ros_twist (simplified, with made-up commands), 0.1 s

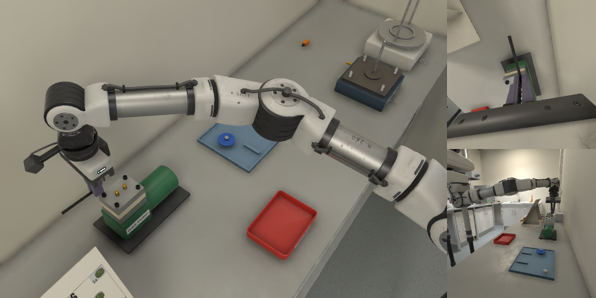R 863 258 169, -1 0 -100, 99 -15 -1, 4. Base. Camera 379 533 866, 36 -55 -75, -82 -57 3

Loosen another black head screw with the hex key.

twist: {linear: {x: -0.019, y: -0.004, z: 0.000}, angular: {x: 0.00, y: 0.01, z: 2.08}}
gripper: {position: 0.000}
cmd_vel: {linear: {x: 0.000, y: 0.000}, angular: {z: 0.00}}
